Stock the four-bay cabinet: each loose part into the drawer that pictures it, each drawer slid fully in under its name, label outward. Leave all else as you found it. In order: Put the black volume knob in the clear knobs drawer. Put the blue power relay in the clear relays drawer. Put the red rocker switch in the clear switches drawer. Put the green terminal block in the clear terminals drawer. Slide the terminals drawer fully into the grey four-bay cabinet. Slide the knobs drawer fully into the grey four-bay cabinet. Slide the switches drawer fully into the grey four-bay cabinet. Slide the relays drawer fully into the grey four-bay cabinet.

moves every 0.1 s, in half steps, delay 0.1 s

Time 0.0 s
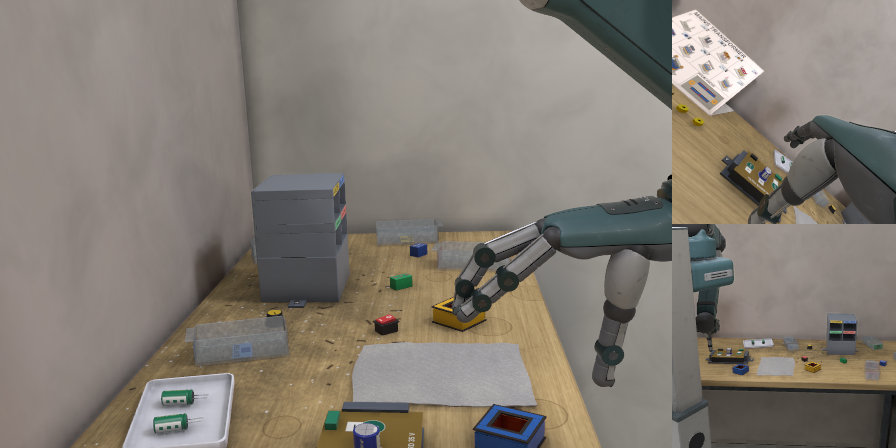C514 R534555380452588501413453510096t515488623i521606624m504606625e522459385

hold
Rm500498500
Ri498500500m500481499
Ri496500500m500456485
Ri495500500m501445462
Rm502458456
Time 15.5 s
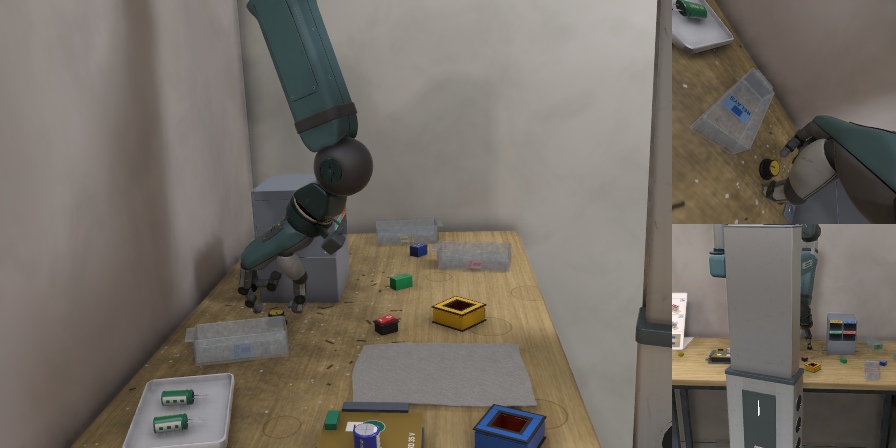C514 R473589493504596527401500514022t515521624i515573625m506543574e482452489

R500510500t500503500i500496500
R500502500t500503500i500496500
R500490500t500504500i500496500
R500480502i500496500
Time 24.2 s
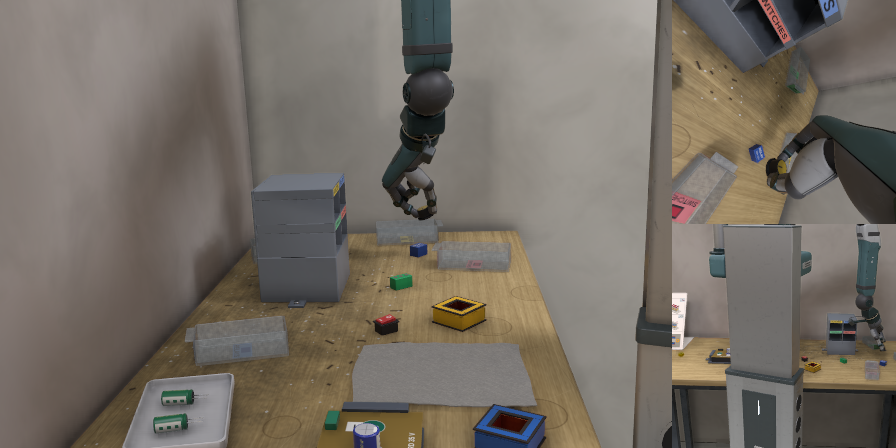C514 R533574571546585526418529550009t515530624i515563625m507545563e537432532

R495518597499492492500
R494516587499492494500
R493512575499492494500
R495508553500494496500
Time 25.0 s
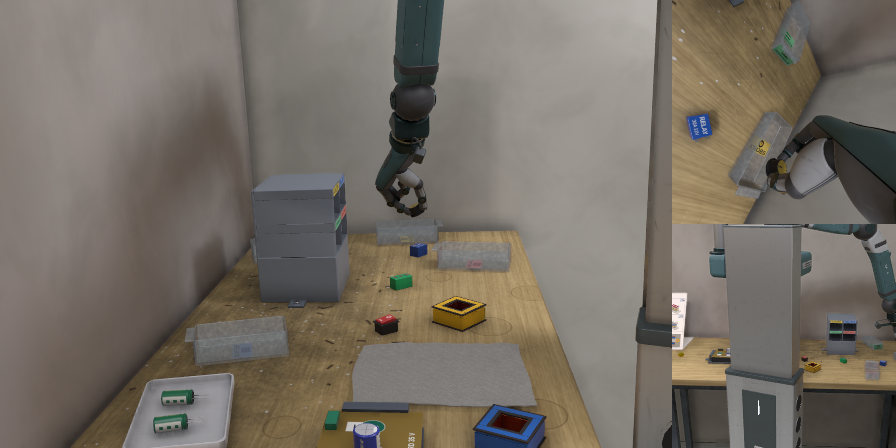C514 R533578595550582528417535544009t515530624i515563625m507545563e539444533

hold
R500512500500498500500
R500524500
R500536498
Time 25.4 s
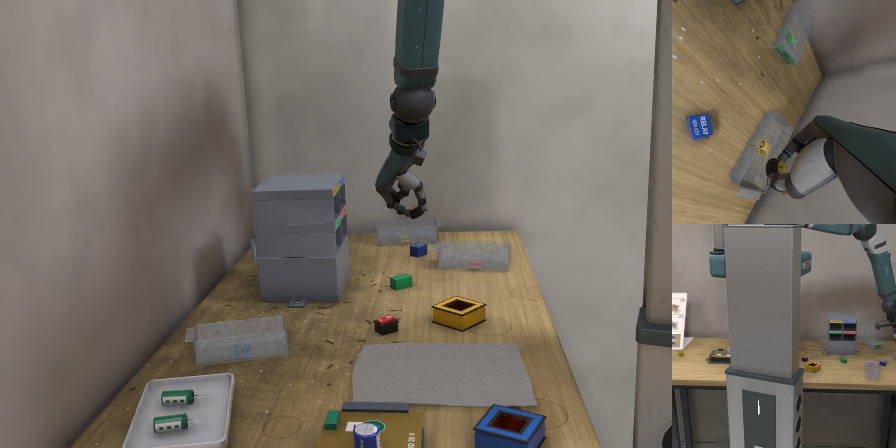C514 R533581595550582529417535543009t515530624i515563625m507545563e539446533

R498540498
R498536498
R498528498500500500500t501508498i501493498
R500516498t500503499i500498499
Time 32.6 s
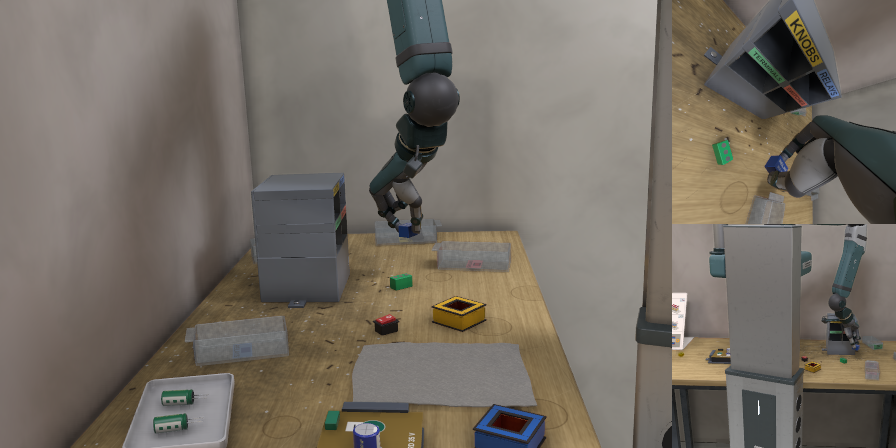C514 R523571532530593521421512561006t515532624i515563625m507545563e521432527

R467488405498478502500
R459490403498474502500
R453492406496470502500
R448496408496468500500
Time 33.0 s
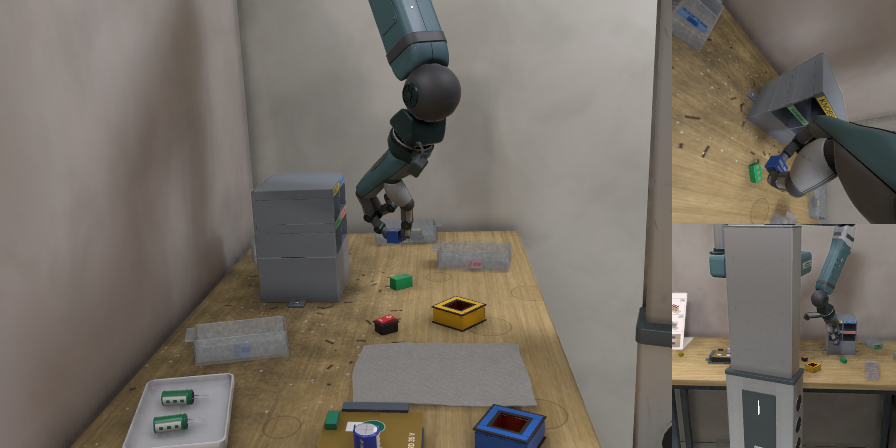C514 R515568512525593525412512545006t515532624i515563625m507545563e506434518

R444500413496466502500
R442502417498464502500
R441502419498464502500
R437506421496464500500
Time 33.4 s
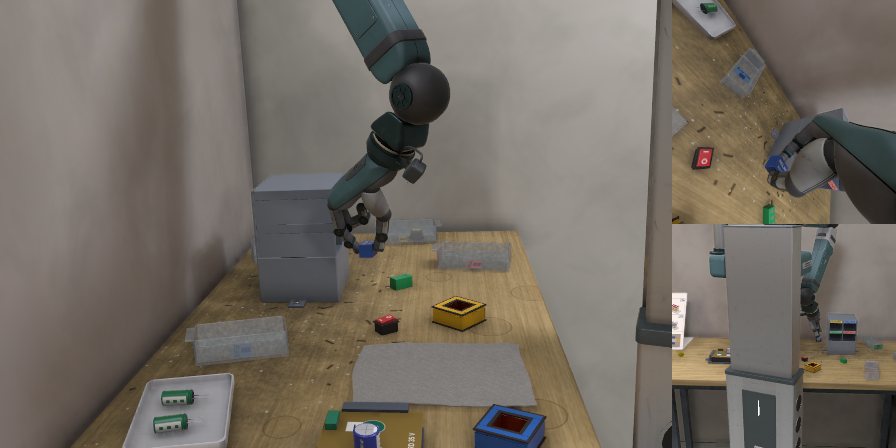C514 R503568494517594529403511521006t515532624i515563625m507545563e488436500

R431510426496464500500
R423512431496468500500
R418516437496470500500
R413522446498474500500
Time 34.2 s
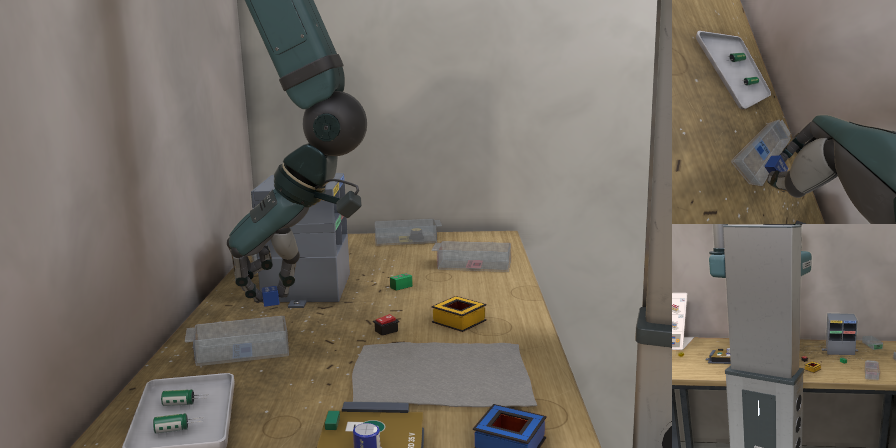C514 R469576472506595530402512482006t515532624i515563625m507545563e473436469

R469510491
R486506495
hold
hold
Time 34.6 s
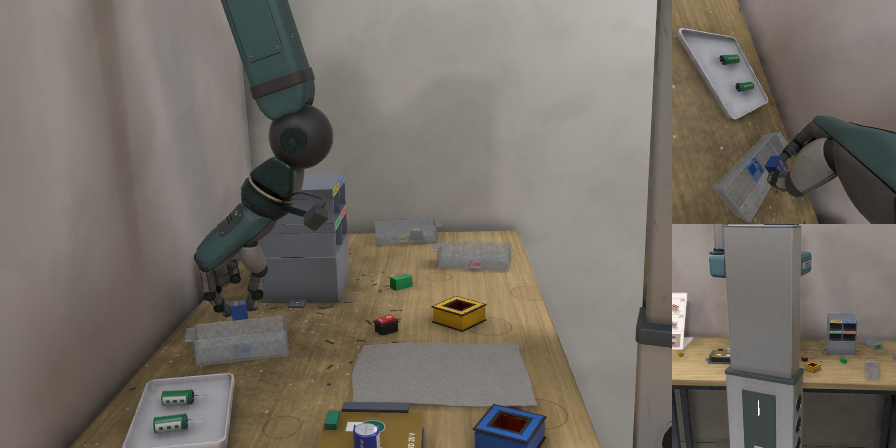C514 R463578470505595530403512480006t515532624i515563625m507545563e473437467

hold
R502510500
R502522500
R500534500
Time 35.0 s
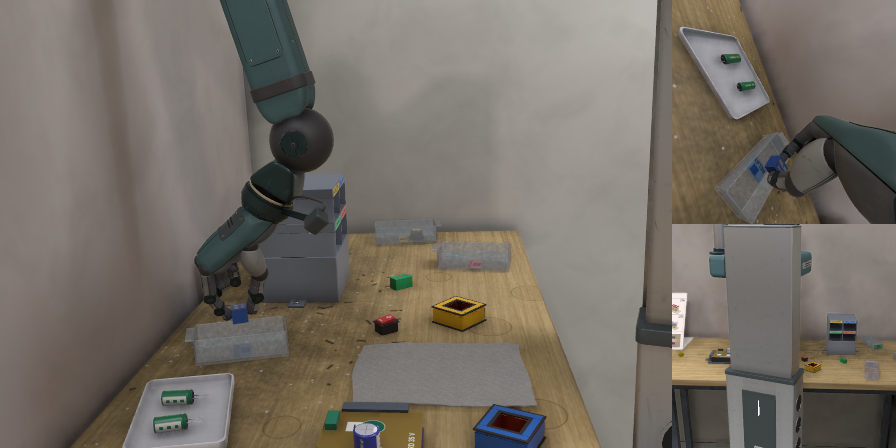C514 R463581470505595530403511480006t515532624i515563625m507545563e473439467

R500540500
R498536500500500502500
R500528500t500507498i501493498
R500514500t500502499i500498499
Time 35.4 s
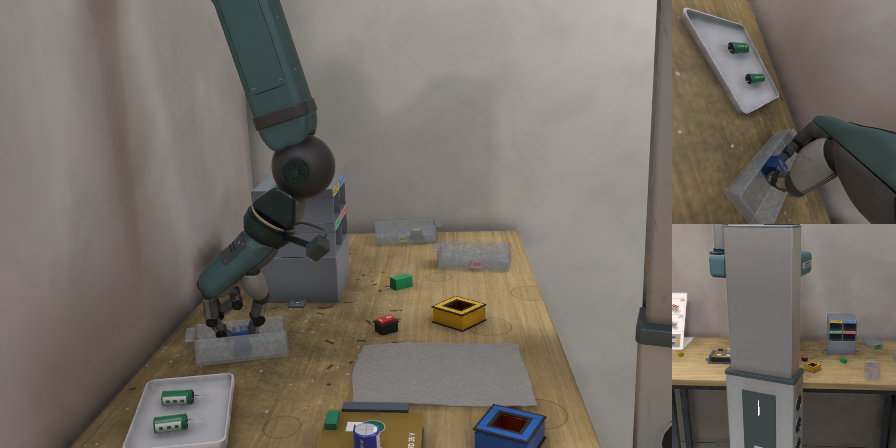C514 R463588470504595530403511480006t515532624i515563625m507545563e473447467

Rt500499500i500501500
Rt500497500i500503500
Ri500502500
hold
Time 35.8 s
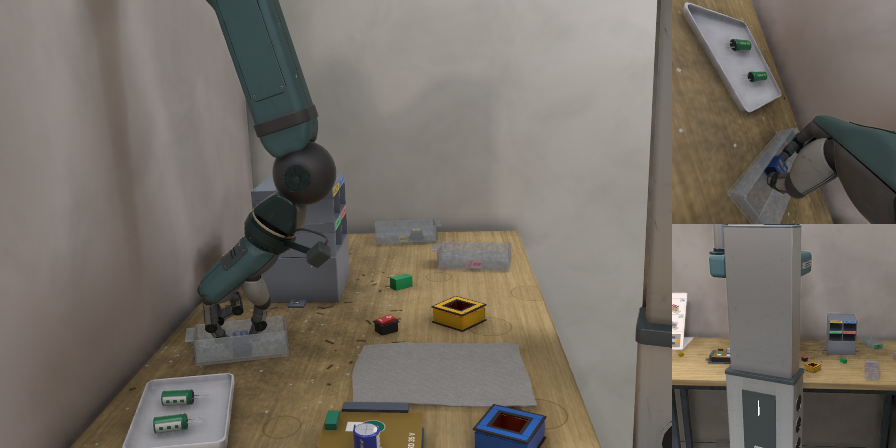C514 R463589470504595530403511480010t515530624i515565625m507545563e473447467

Rt500499500m500499503
Rt500499500m500499506
Rm500499504
Rt500499500m500500507
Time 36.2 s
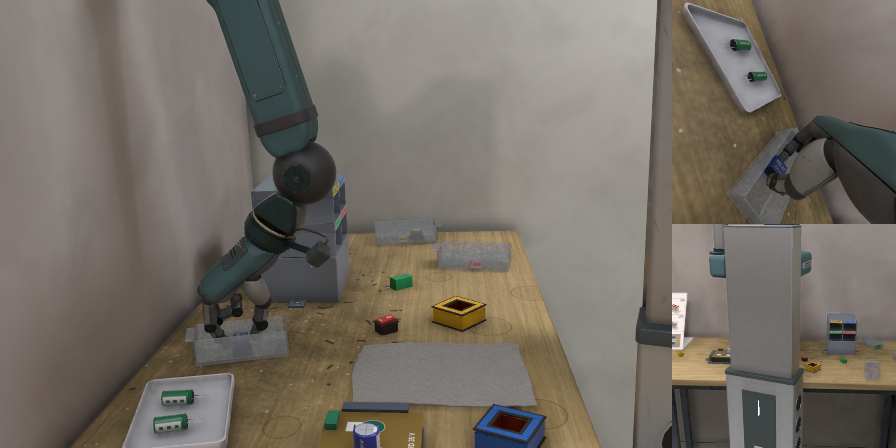C514 R463589470504595530403511480011t515529624i515566625m507543567e473447467

hold
R500498500m500500505
R500488500
R502476500m499500502
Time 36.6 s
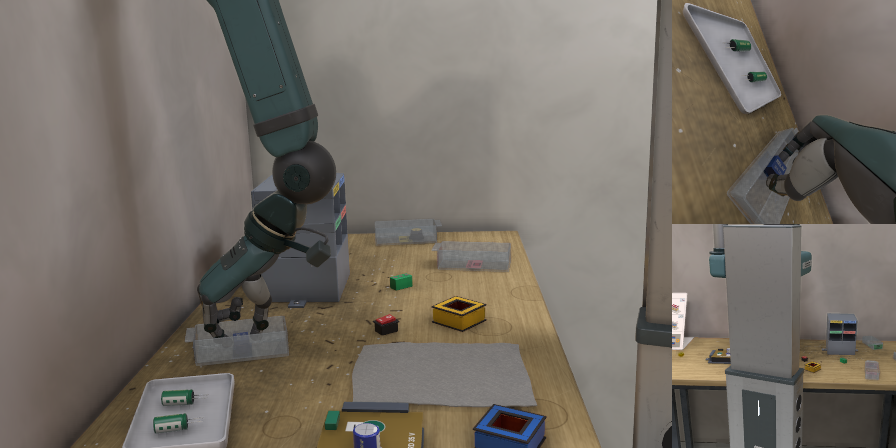C514 R463588470504595530403511480011t515528624i515566625m507543573e473446467

R504466500500502500500
R506460501498504500500t500494500i500505500
R521466508494514503500
R537476513488524505500
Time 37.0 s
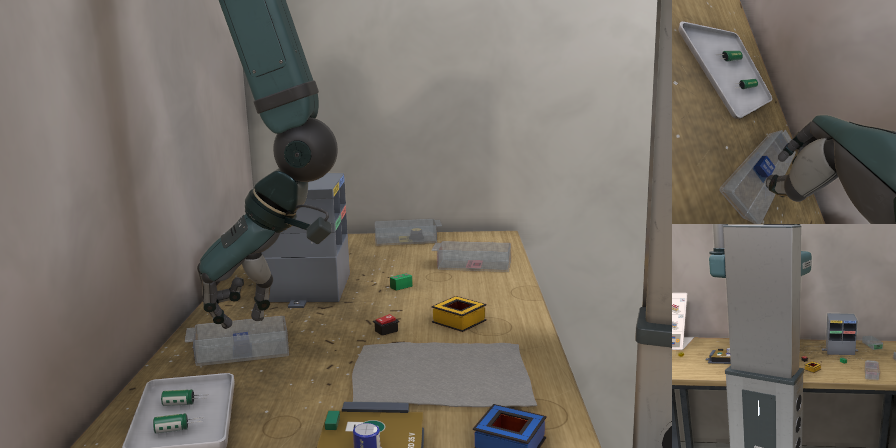C514 R465580470505596528402510484017t515524624i515569625m506543574e473439468

R546484518486530505500
R550490520486532505500
R552492517487534507500
R552492517487534507500
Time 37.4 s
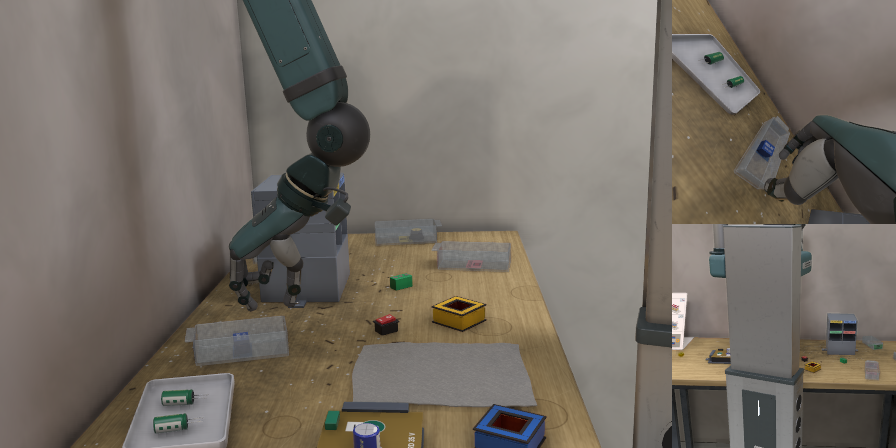C514 R476577473505599516400504507020t515522624i515571625m506543574e475440475

R550494518487534507500
R550496518487534507500
R550498518487534507500
R550498518489534509500
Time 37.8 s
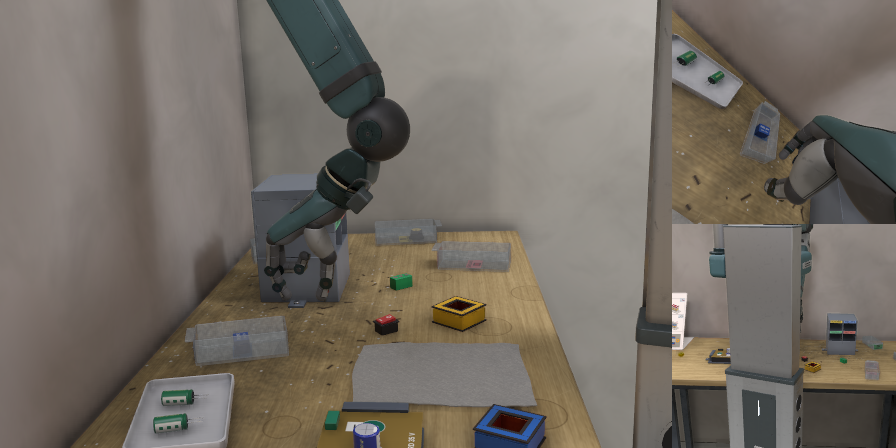C514 R486576476503600505405501533020t515522624i515571625m506543574e478443483

R548500518489534509500
R548502516489534509500
R548504516489534509500
R546504516489534509500
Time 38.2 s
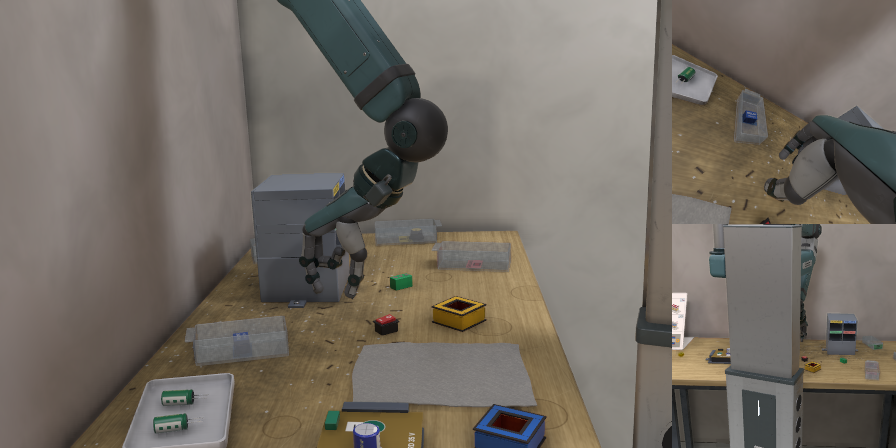C514 R496576479496600497417498556020t515522624i515571625m506543574e483450492

R545504514489534509500
R543504514491534509500
R543506514491534509500
R543506512491534509500
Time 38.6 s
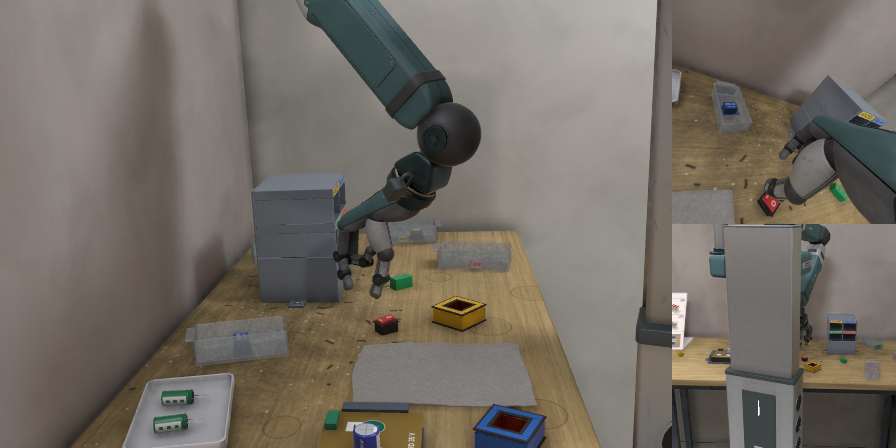C514 R505577481487599491435498576020t515522624i515571625m506543574e490457500

R543506512493536511500
R543508512493536511500
R541508512493534509500
R537508511493532509500
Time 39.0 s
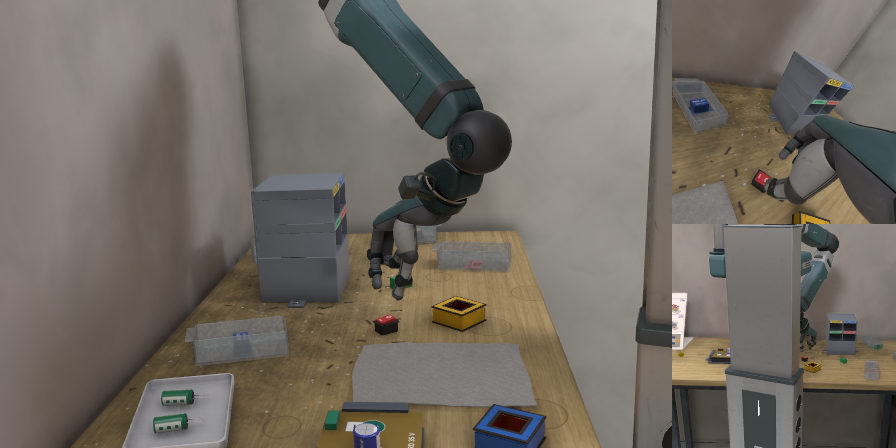C514 R514579484477597490457499590020t515522624i515571625m506543574e500464508

R529506507495526509500
R521504506499518506500
R510500505500508502500
R504500502
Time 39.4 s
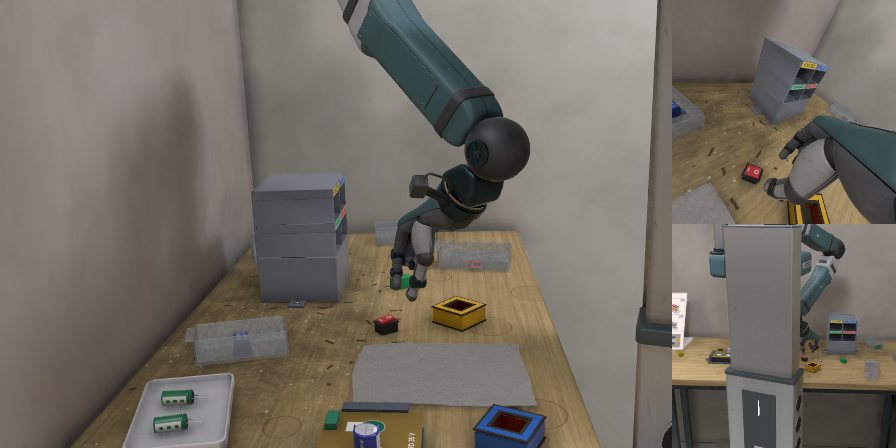C514 R518580485471595491470500595020t515522624i515571625m506543574e506468512

hold
R500500500500500500500
R498500500
R494504497500496500500
R485510493500488498500
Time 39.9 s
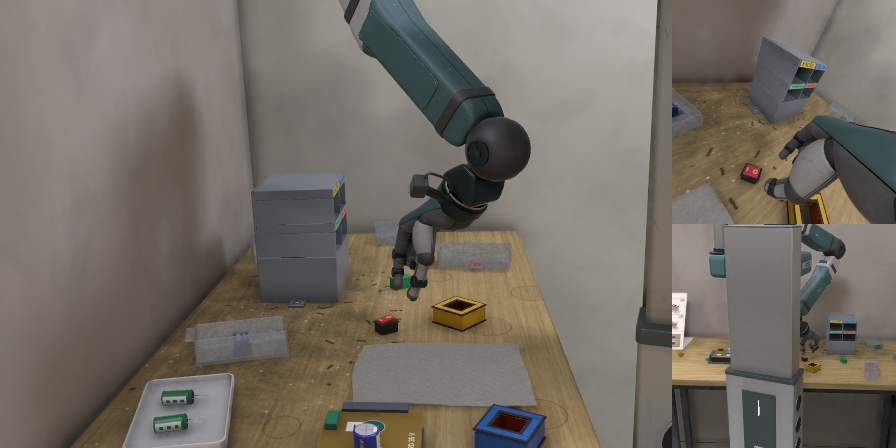C514 R518580485471595491469500595020t515522624i515571625m506543574e505468511

R475518488502480496500
R467526485502476496500
R473532486500482496500
R485534491500488498500t501505500i500496500
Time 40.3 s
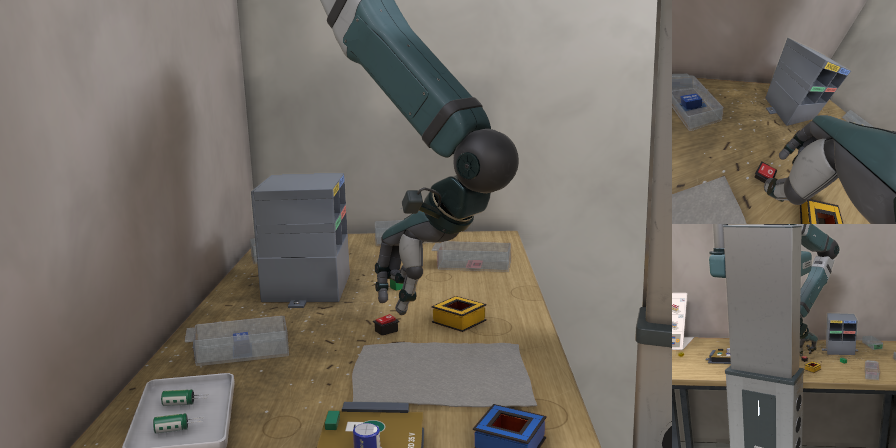C514 R512585482476596488456500590020t515522624i515571625m506543574e499469505

R494532497
R498526500t500504500
R500514500
Rt500505499i500494499m500500498
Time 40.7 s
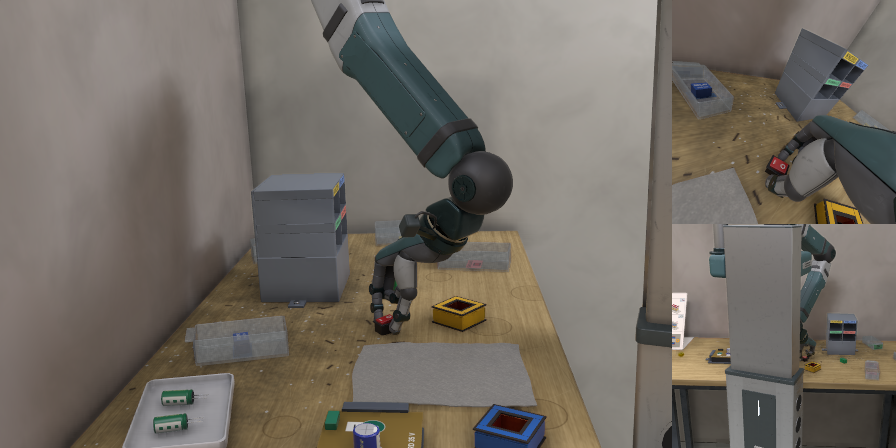C514 R511591482476596488454500589013t515527624i516568625m506543574e499473503

Rt500500501i500499500m501500500
Rt500504499i500496499m500500499
Rt500502501i500497501m500500501
Rt500504500
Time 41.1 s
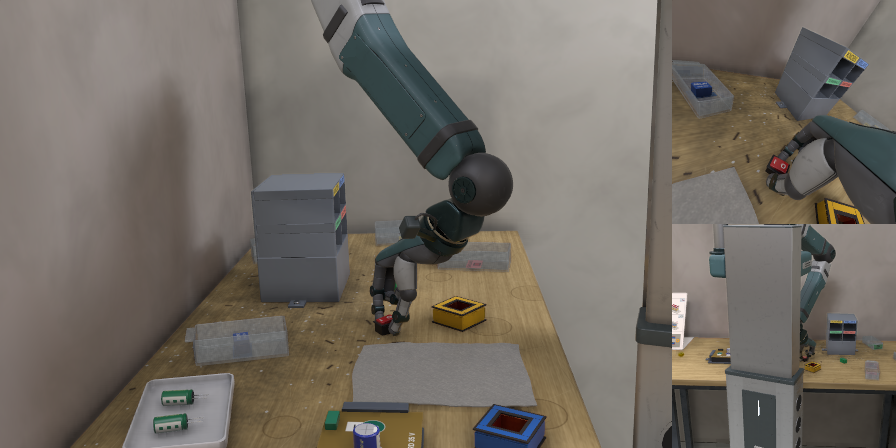C514 R511591482476596487454500589009t515530624i516564625m506543573e499473503

Rt500499500i500501500
Rt500502499i500498499
Rt501506498i501494497m500500497
R500498500t501509497i501492497
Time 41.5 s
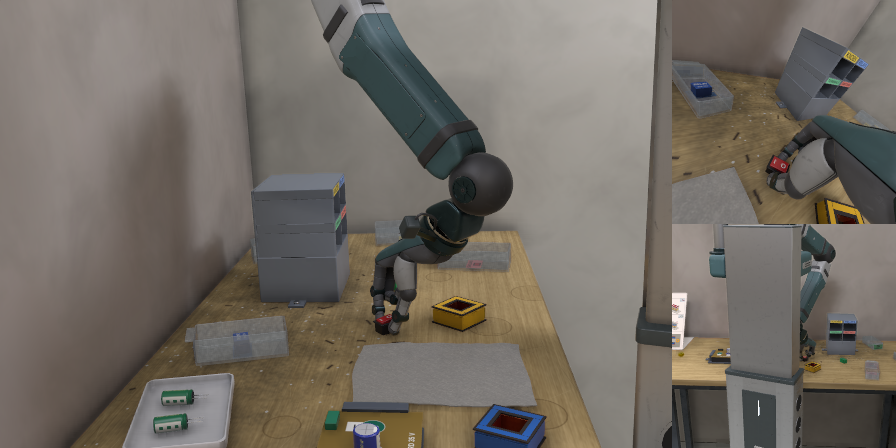C514 R511591482476596487454500589007t515531624i516563625m506543573e499473503

R500488500t501507498i501494498m500500497
R500474502500502500500t500507499i500494499m500500497
R507462511496510500500t500507499m500500497
R512458521494520503500i501493498m500500497
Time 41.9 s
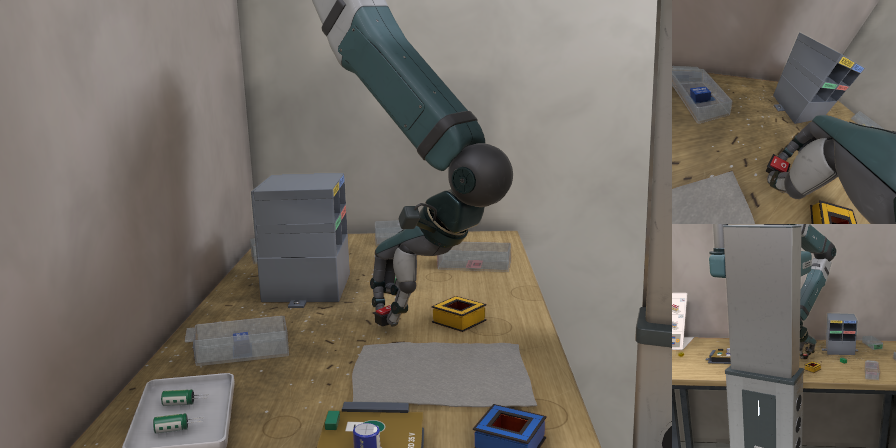C514 R512586482476596487457501590006t515532624i515562625m506543569e499468505

R517466529490528503500t500508498i501491498m500500497
R519478532490532503500t501509498m500500497
R517488529492526503500m500500497
R512492519494518503500m500500497
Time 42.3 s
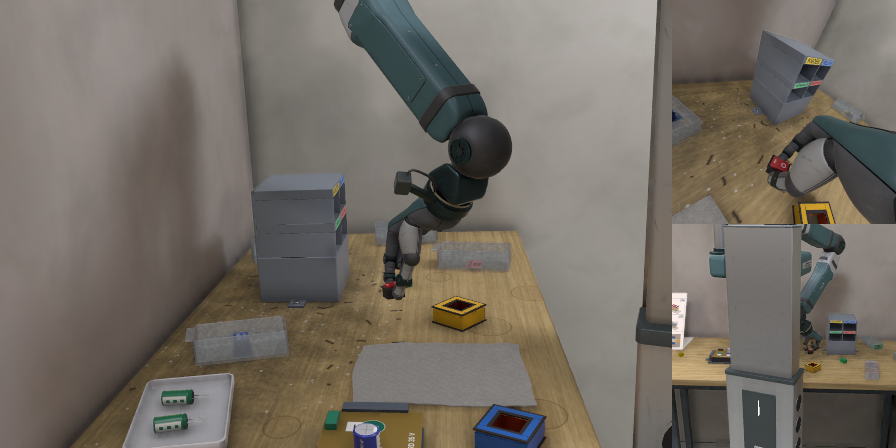C514 R515580489471595486476506597006t515532624i515562625m506544565e505462514

R507496509
R502498504500504500500
Rm500501499
R500500500500500500500
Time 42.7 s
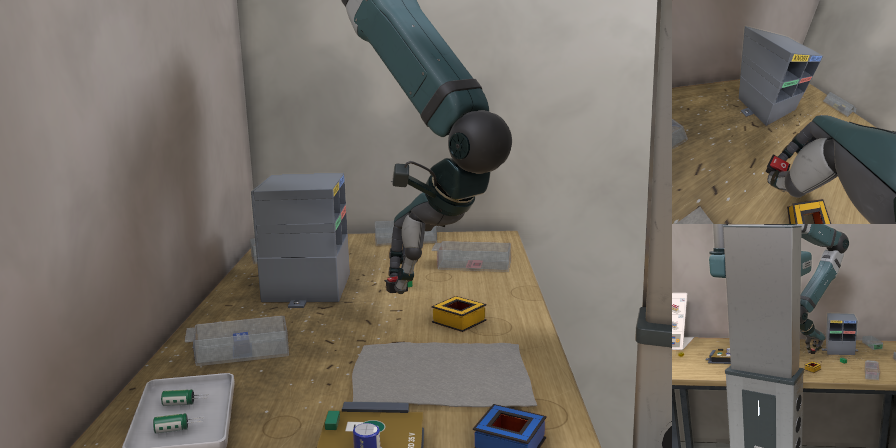C514 R516580490469594486480508598006t515532624i515562625m506544563e507461515

hold
R503498506498506500500
R507496513496512502500
R514494525494522505500
R521494532492530505500
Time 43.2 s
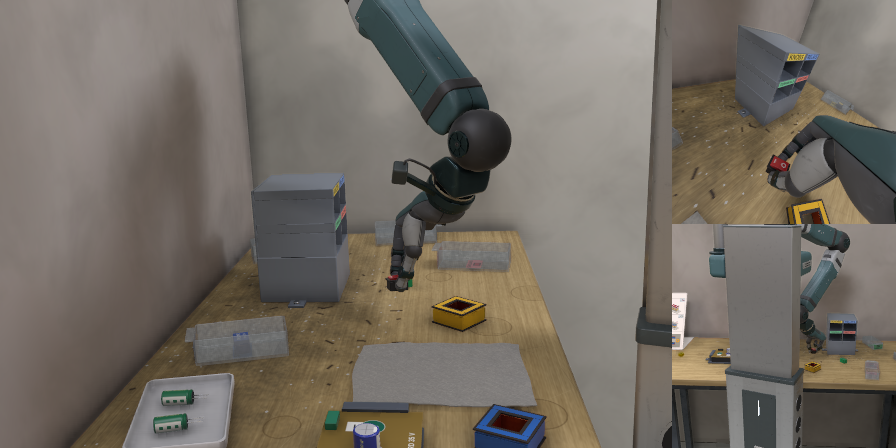C514 R517579492468594487487509599006t515532624i515562625m506544563e510459518

R523492536490534505500
R524490540491536507500
R526492540491536507500
R526492540491536507500
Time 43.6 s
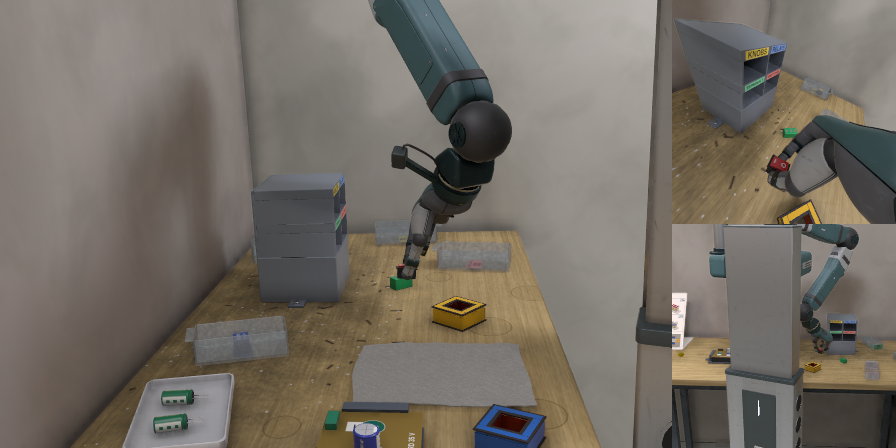C514 R522577500460591489511516598006t515532624i515562625m506544563e520454525

R526492540491534507500
R526494542493534507500
R528496544493536509500
R528494546491536509500
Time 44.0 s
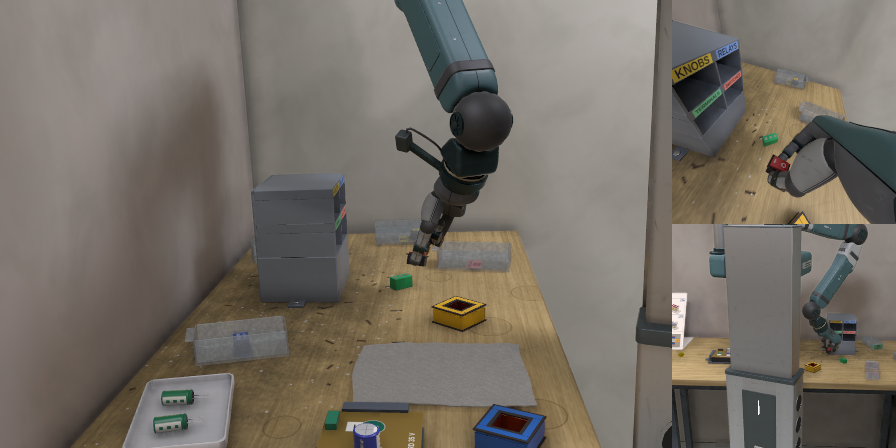C514 R527576509452588495535524590006t515532624i515562625m506544563e530449530

R528496546491534509500
R530496545493534509500
R530498545493534509500
R530500547491534509500
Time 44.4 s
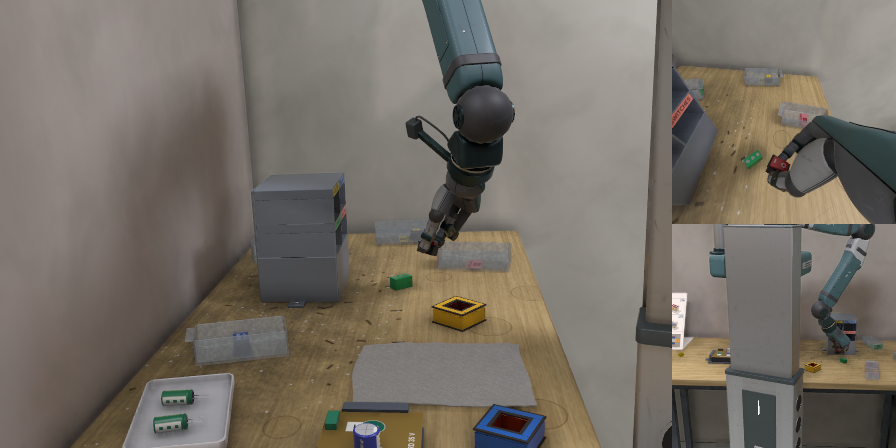C514 R532575519445584503555533577006t515532624i515562625m506544563e540443533

R533502549491536509500
R533502549493536511500
R533502549493534511500
R533504551493534509500
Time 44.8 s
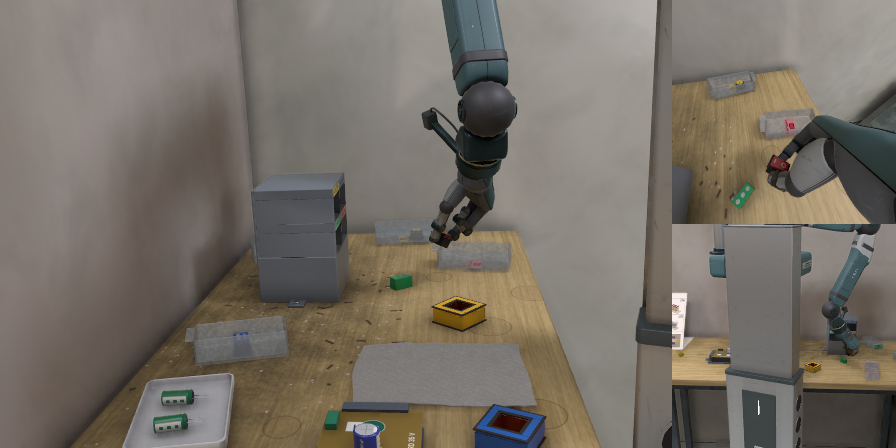C514 R538575530441580513570543557006t515532624i515562625m506544563e548439534

R533506553493534511500
R533508553493534511500
R533508551493532509500
R532508547493530509500
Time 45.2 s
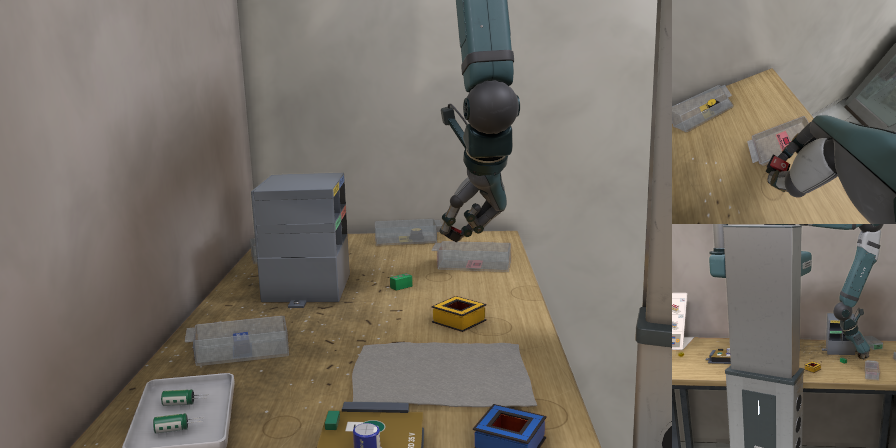C514 R545576542439576524578551535006t515532624i515562625m506544563e555437535

R525506536495524507500
R516504523496514504500
R509502509
R504500502500502500500
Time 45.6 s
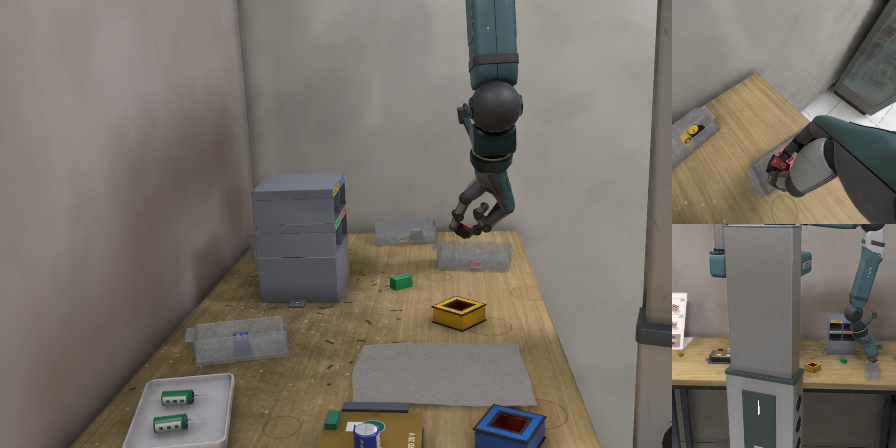C514 R549578549440574531580556521006t515532624i515562625m506544563e558436535

hold
Rt500509497i502490497m500501500
R500502500
R500512500
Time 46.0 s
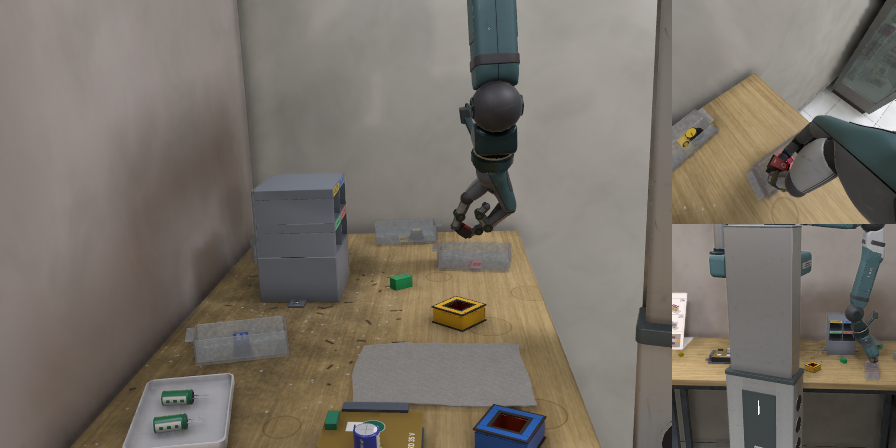C514 R550578549440574531580556521006t515532624i516562625m506545563e558436535

R500522500
R500534500
R500540500
R500536500
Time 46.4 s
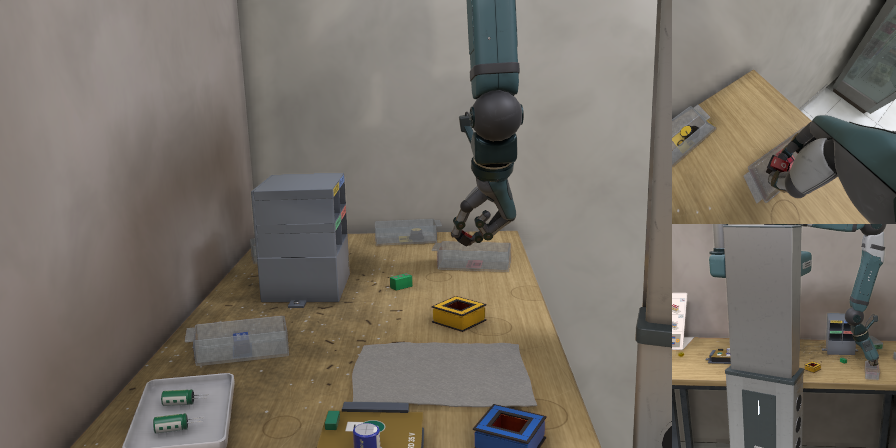C514 R549583549440574531580556521006t514532624i516562625m506545563e558443535

R502528498t501507498i501493498
R502514498t500502499i500498499
R502504500t500499500i500501500
Rt500497500i500503500
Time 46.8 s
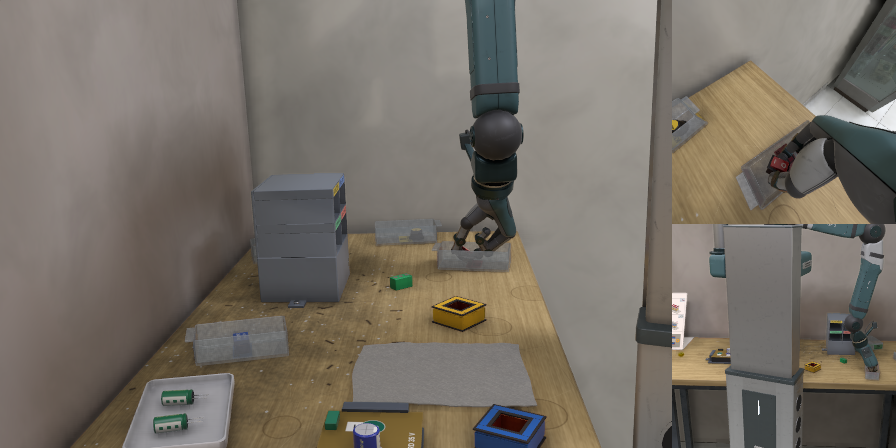C514 R549588549440574531580556521007t514532624i516563625m506545563e558447534

R500500500
hold
hold
Ri500501500
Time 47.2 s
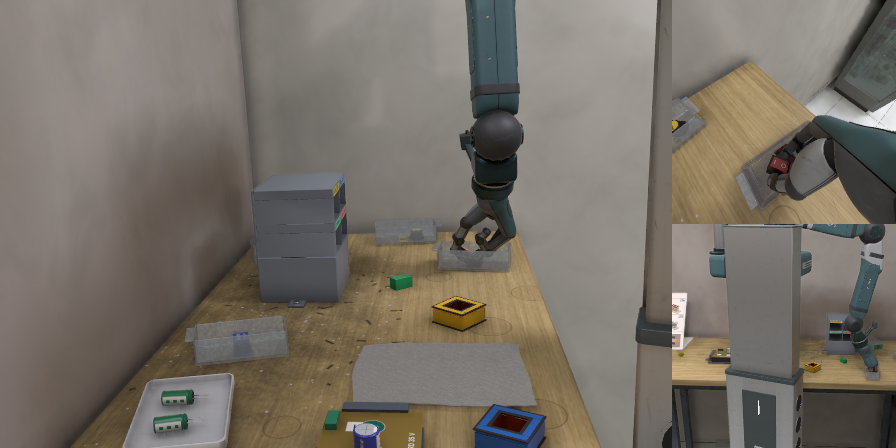C514 R550588549440574531580556521011t514529624i516565625m506545563e558447534

hold
hold
hold
hold
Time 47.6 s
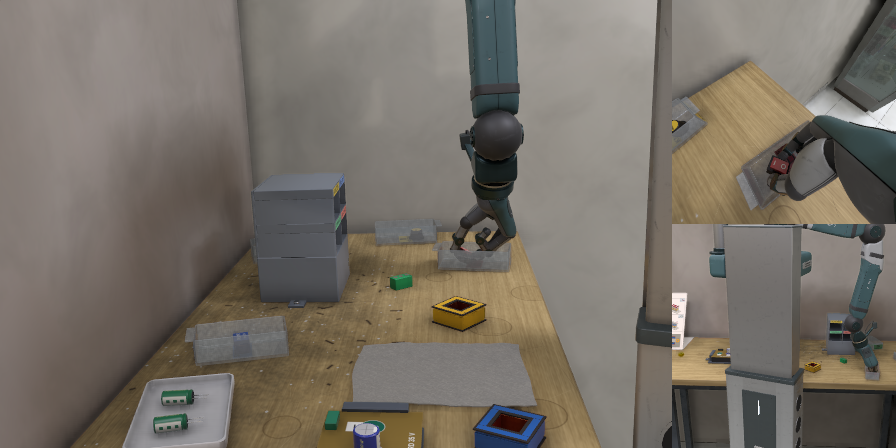C514 R550588549440574531580556521011t514529624i516565625m506545563e558447534

R500488500
R500474500
R498462498500496498500
R496458496502490496500t500497500i500503500m500499502
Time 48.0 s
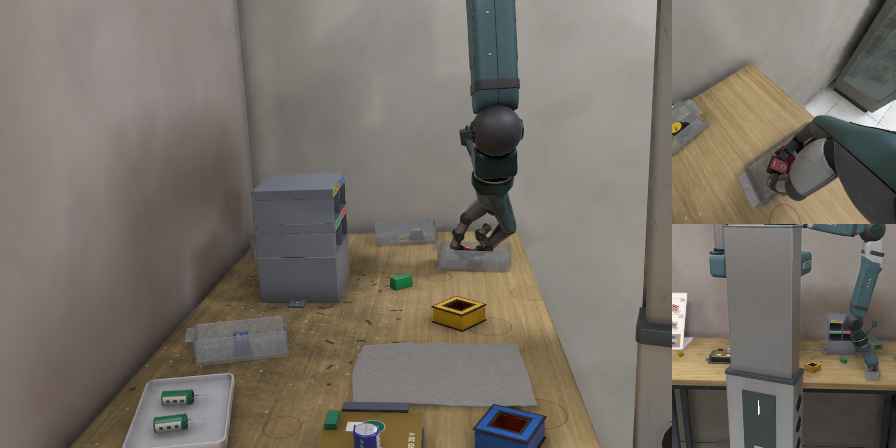C514 R550585549440574531580556522011t514529624i516566625m506545563e558442535

R487466493503480494500t501496500m500498506
R481478490505472490500m500498507
R479488488505466488500i499501500m500499507
R479492488505464488500m500500506
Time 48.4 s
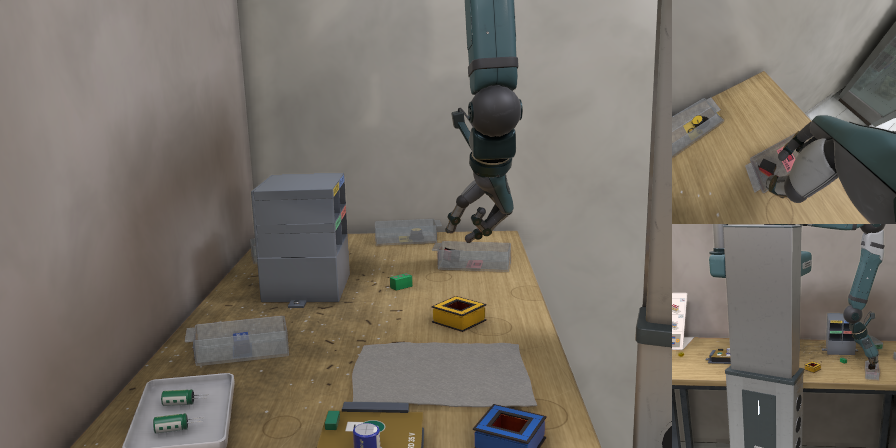C514 R547578547440577523579550536015t515525624i516568625m506543569e556437535

R479492486505464488500m500500502
R477492488505464488500m500500502
R477494486505466488500
R479494486507466487500m500501502
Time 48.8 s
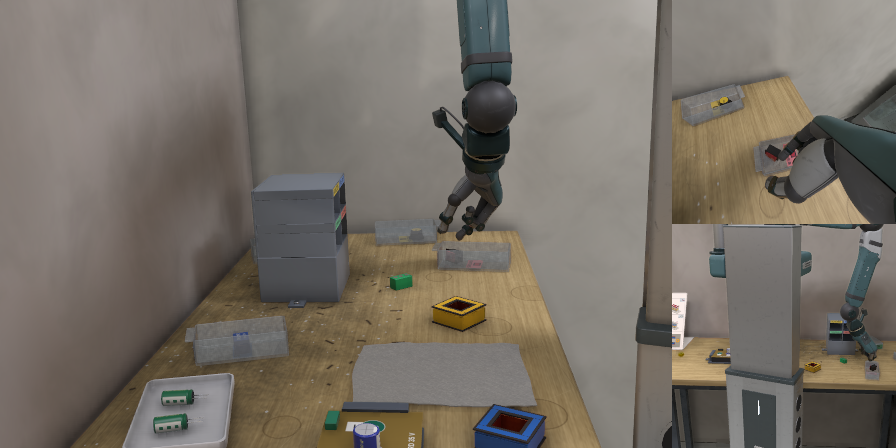C514 R543577544444583510570540558015t515525624i515569625m506543573e552436535

R477494486507464487500
R477494486507464485500
R479496486507466485500
R477498488505466488500
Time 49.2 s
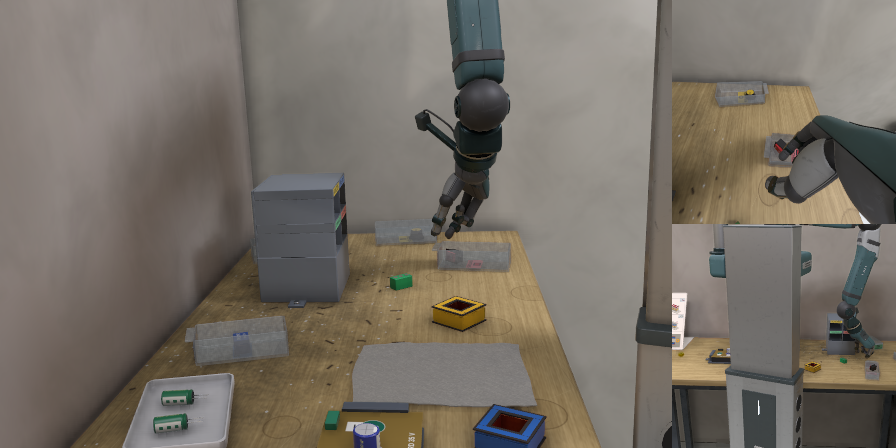C514 R539576540452588500556530577016t515525624i515569625m507544574e548436534

R477498488507466487500
R477500486507466485500
R478500484507466485500
R478500484507466485500
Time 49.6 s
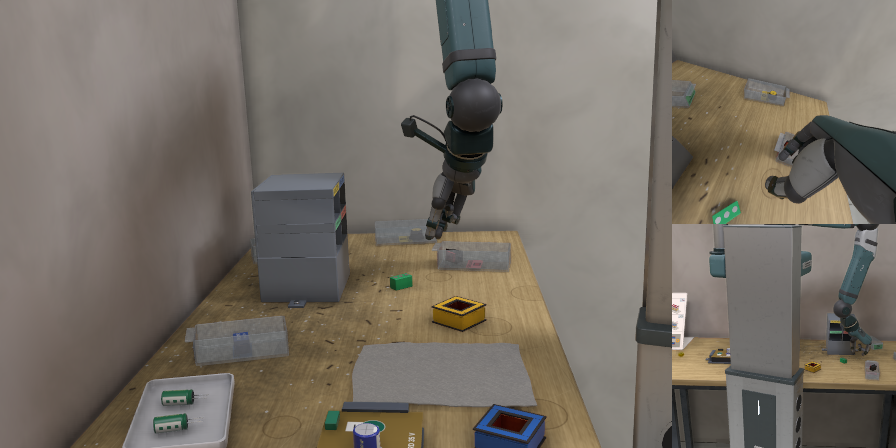C514 R535576537463593493537521591016t515525624i515569625m507544574e543436534

R477502486507466487500
R477502486507466487500
R479502486509466485500
R479502486509466485500
